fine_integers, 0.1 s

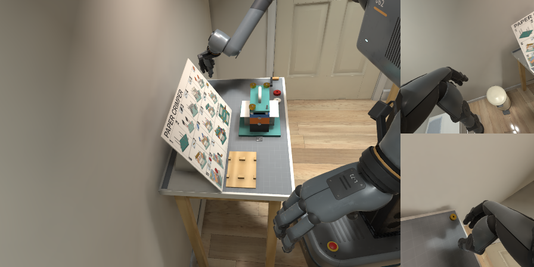R 572 -516 881, 1 -1 -100, 36 -93 1, 34, tips 17 21 123, 26 72 125, 6 72 124, -13 40 66. L 478 427 1159, 0 0 -100, -100 -1 0, 96, tips 17 13 122, 29 -106 123, 6 -107 125, -18 -107 121. Base. Camera 634 648 1609, 2 -72 -69, -98 11 -14
57197,-51565,88055,30770,5769,83,3424,1689,2141,12331,2579,7182,12487,560,7248,12434,-1313,4047,6631,47819,42652,115886,22324,-22050,33,9600,1686,1266,12195,2906,-10599,12349,560,-10691,12459,-1799,-10702,12099,0,0,0

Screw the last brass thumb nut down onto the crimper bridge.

60719,-54618,85740,30665,6305,84,3466,1708,2111,12330,2584,7211,12456,560,7254,12430,-1331,4045,6641,47844,42679,115845,22326,-22051,40,9600,1684,1265,12195,2906,-10599,12349,560,-10691,12459,-1799,-10702,12099,-2,0,3
